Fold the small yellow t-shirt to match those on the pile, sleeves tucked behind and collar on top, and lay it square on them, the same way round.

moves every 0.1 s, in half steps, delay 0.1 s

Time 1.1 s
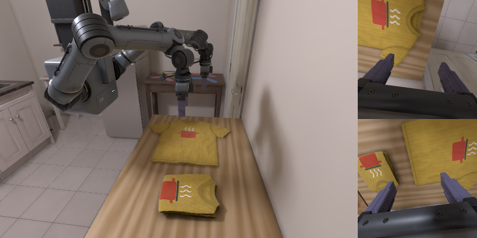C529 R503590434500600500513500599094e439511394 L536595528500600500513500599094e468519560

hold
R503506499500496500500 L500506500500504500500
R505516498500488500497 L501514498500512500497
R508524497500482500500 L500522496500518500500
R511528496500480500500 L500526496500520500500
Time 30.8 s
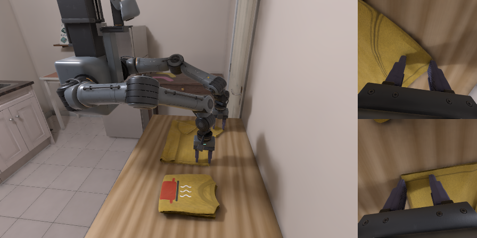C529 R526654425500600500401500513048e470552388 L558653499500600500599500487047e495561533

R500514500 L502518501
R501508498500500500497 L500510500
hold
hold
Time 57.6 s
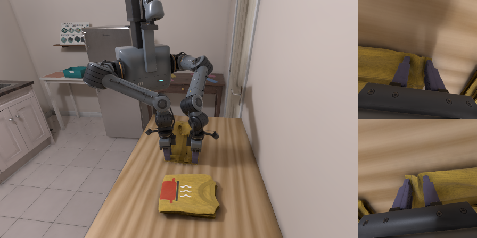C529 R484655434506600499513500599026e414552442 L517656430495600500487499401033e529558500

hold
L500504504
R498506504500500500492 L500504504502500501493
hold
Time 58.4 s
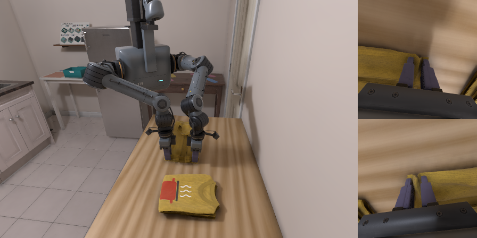C529 R484655434506600499513501599019e414552442 L517655430495600500487500401019e529558500

R498506504502500501492 L499504502500500500492
hold
hold
R497506503
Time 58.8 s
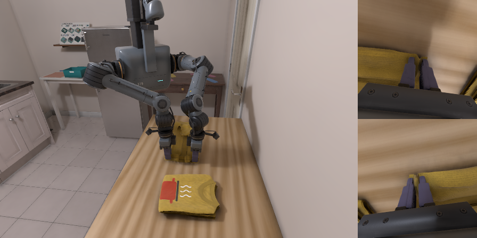C529 R484655434506600499513500599012e414552442 L517655430495600500487499401012e529558500

hold
hold
R498506504500500500494 L498504504500500500494
R498506504500500500494 L498504504500500500494
R498506504501500503494
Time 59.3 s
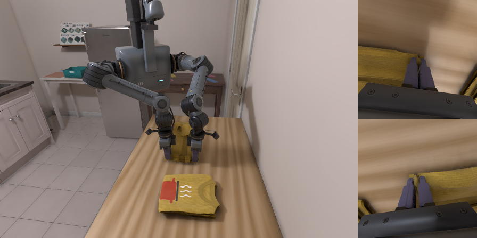C529 R484655434506600499513500599008e414552442 L517655430495600500487499401007e529558500

hold
R497506503500500500500
R497506503
hold
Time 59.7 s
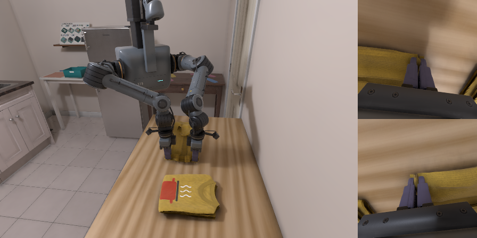C529 R484655434506600499513500599008e414552442 L517655430495600500487499401007e529558500

hold
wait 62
R497494505499500502500e501486503 L499494506
R497482507497500501500 L500482509498500499500
R501472507495500502500 L501470507494500499500
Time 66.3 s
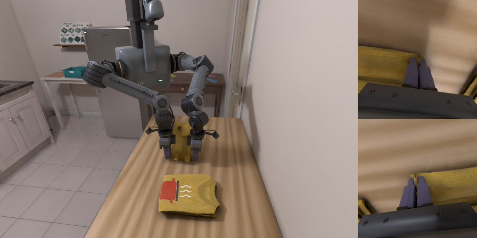C529 R484654435505600498513501599008e414551442 L516654430495600500487499401007e530557501

R501464507493500501500 L503462508493500501500
R502460510491500500500 L502458510492500503500
R500458513491500500500 L502458514490500502500
R502454519490500502500 L502456519490502502500
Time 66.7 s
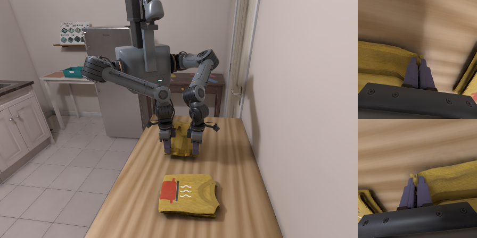C529 R484646437505600492513507599008e413546443 L517646432494600494487493401007e537551505

R503454523490500502500 L503454521490500502500
R505456527490500502500e510462516 L504454524488500501500
R503458528489500504500 L504458528488500501500
R504462530488500503500 L504462530490500502500
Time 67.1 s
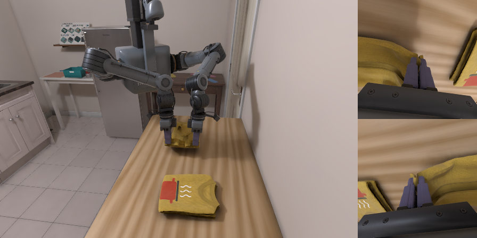C529 R484636442504599485513515598008e414539446 L517636437493599485487484402007e547543512

R504466530488500501500 L504466530490500502500e536472541
R504470528491500500500 L504472530491500500500
R504474528493500501500e519466522 L504476528493500501500
R503478526493500501500e522458528 L503478526493500501500
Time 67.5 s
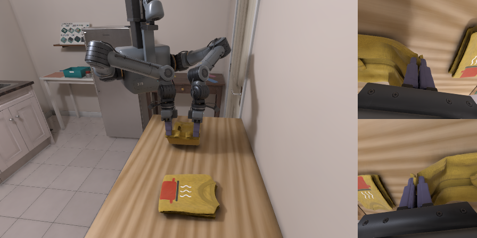C529 R485629449503597477513522597008e417533449 L518629444492597478487477403007e555537521

R503484521493500501500e519470522 L503484521493500501500
R500492513e510488511 L500492513
L500498504
hold
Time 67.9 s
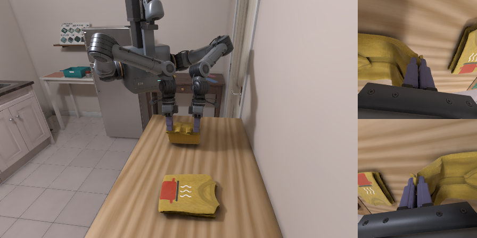C529 R486626452502596474512526596008e420526454 L519626448492596474487474404007e560535527

hold
hold
hold
B493504500
B482512500
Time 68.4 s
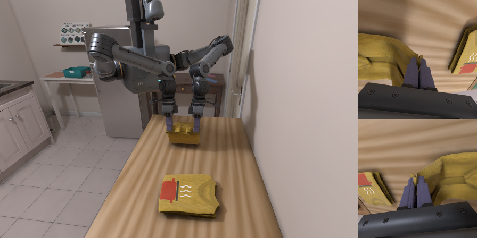C529 R486626452502596474512526596008e420526455 L519626448492596475487474404007e560535528

B470521500
B461528500
B455532500
B453534499
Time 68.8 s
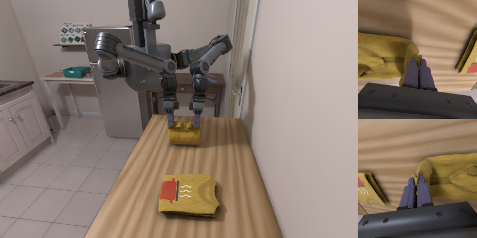C529 R487626466502596474512526596008e422526468 L521626462492596475487474404007e562535541

B454532499
B460528500
B469522500
B480514500
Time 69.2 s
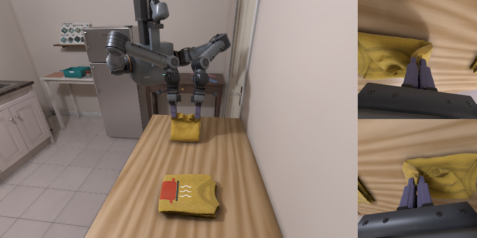C529 R491626491502597474512526596008e425526492 L524626487492596475487474404007e565535565

hold
hold
hold
hold
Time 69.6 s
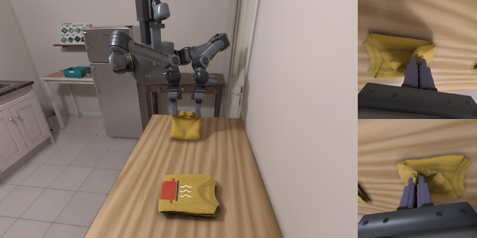C529 R491626497502596474512526596008e426526498 L524626492492596475487474404007e566535571

hold
hold
hold
hold
